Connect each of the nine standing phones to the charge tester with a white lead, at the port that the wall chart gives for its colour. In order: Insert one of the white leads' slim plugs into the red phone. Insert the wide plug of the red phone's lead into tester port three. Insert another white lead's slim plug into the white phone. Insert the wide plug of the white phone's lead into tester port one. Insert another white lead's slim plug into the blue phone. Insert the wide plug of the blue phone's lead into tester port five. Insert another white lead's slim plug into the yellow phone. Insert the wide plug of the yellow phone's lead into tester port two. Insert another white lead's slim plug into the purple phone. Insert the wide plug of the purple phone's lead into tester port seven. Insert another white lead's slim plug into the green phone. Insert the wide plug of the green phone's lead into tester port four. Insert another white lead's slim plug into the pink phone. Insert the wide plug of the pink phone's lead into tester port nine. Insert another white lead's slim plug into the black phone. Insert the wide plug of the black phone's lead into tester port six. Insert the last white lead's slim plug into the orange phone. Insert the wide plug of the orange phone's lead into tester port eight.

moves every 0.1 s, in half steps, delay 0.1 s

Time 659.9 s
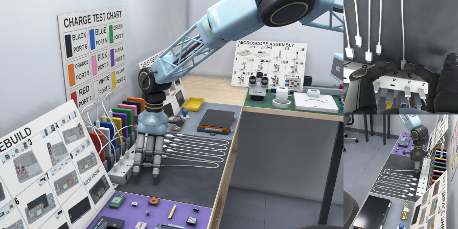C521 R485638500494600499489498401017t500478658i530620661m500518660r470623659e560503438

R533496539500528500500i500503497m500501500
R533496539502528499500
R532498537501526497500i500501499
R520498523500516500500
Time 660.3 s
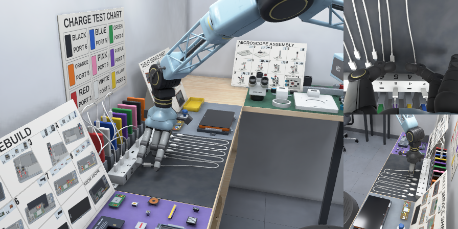C521 R492637509494600500469498405020t500477657i530624657m500520660r470624657e560501439

R508498509500506500500
hold
hold
hold
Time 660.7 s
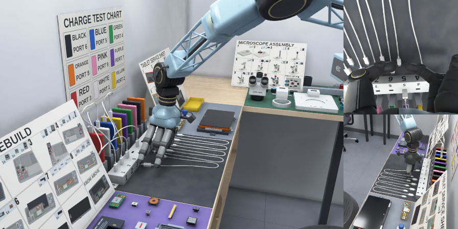C521 R495637511495600500462498408021t500477657i530625657m500521660r470625657e560501440

hold
hold
R497514502
R494526501
R496530500
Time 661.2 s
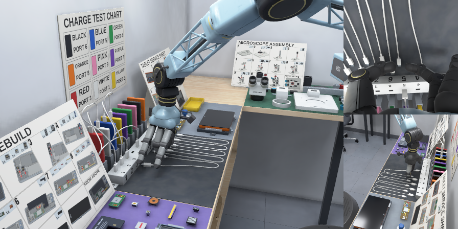C521 R494638512495600500462498408021t500477657i530625657m500521660r470625657e559502440

R497524499
R501518502
R501512502
R499506498
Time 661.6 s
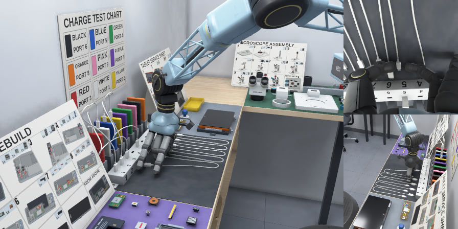C521 R494643512495600500462498408021t500477657i530625657m500521660r470625657e558505441

R500504496
hold
hold
Rt500500501
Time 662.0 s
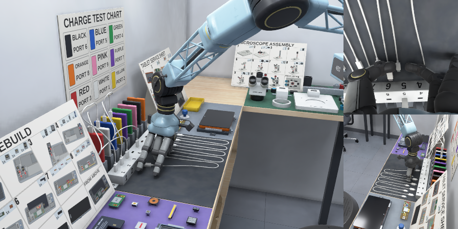C521 R494644511495600501462499408021t500476657i530625657m500521660r470625657e558506441

hold
hold
Rt500504501m500496500
Rt500505500m500495500
Rt500501500m500495500
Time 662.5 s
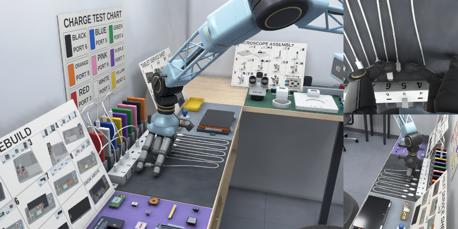C521 R494644511495600501462499408018t500478658i530625657m500519660r470625657e558506441

R499504498t500499500m500495500
Rm500495500
Rm500495500
Rm500495500
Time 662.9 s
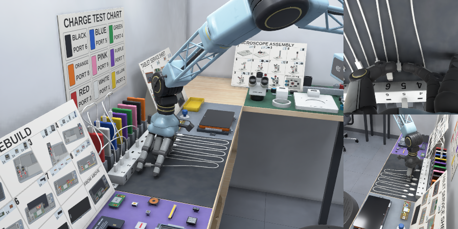C521 R494644511495600501462499408011t500478658i530625657m500513660r470625657e558506441

Rt500499500m500495500
Rm500495500
Rt500501500m500499500
R501502502t500504499i500498501m500497498r500499501
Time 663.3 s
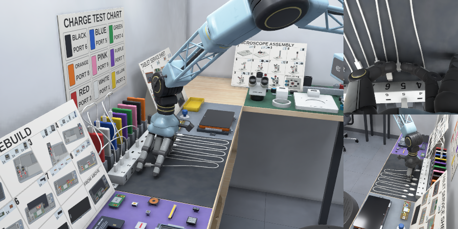C521 R493644511495600501462499408008t500478658i530625657m500509660r470625657e558506441

Rt500505499i500495504m500495497r500494505
Rt500505499i500493506r500493506
Ri500493505r500493506
Ri500492506r500492506
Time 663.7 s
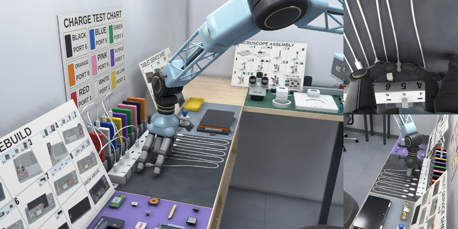C521 R494644511495600501462499408006t500480658i530620661m500509660r470619662e558506441

Ri500492506
Rm500494497
Ri500493505r500495503
R501502502i500492506r500495503
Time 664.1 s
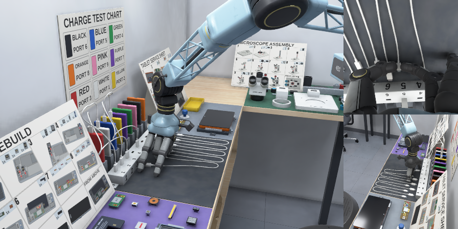C521 R493644511494600500462498408006t500480658i530617663m500509660r470614665e558506442

Rt500504498r500494504
hold
hold
R501500502t500505498m500494497r500495503
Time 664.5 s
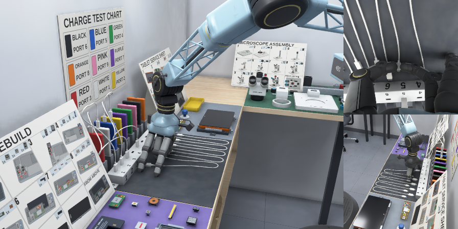C521 R493644511494600499462497408005t500480658i530616664m500508660r470612667e558505442

R502496503i500492505r500493504
R502490503t500506498i500492505m500492496r500492505
R501486502i500492505m500491495r500492505
R500484500i500492505r500492505
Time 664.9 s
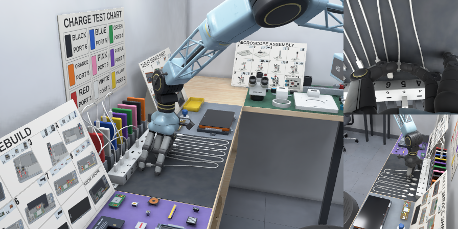C521 R494642511494600500462498408004t500481658i530609668m500508660r470605671e558505442

R500482500i500492505r500493504
R500478500t500506497i500492505
R500476500
R500482500
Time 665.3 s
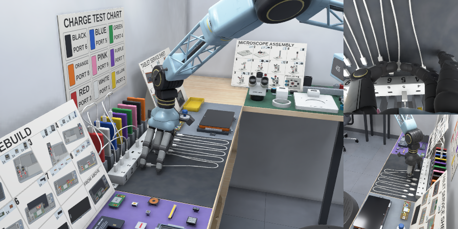C521 R494638511495600500462498408004t500481658i530600674m500508660r470598675e559502441

R500492500
R500498500
hold
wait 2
R492486486500498509500
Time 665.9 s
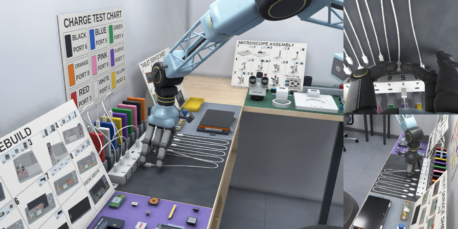C521 R494637511495600500462498408004t500481658i530598675m500508660r470598675e560501440

R482472469501494518500
R474472455501492518500
R468484451500494516500e522482474
R466496457499494523500e518486479
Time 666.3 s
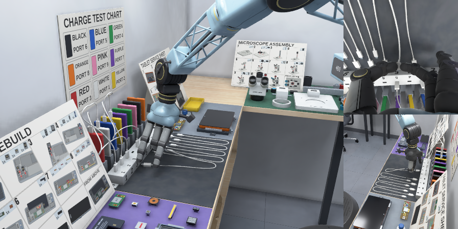C521 R490632505485599500466495406004t500481658i530598675m500508660r470598675e563495437

R470498464498494533500
R478500478499496535500e507470505
R485502490498498533500e502472512
R490504499497498531500e502496499
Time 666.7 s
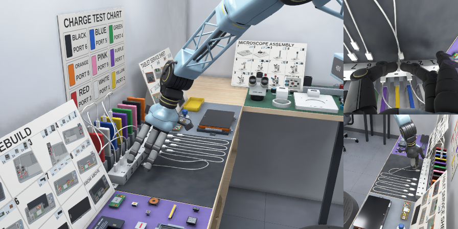C521 R483632498466594499471488405004t500481658i530598675m500508660r470598675e566491434

R494502501499498531500e507528475
R495504507500498528500
R496502525
R497502539
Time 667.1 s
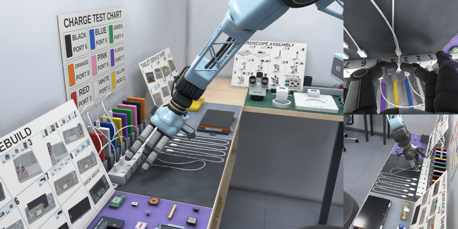C521 R481632498447585497475481405004t500481658i530598675m500508660r470597675e567494432

R499502539499500503500
R501508527
R501522513
R500528504
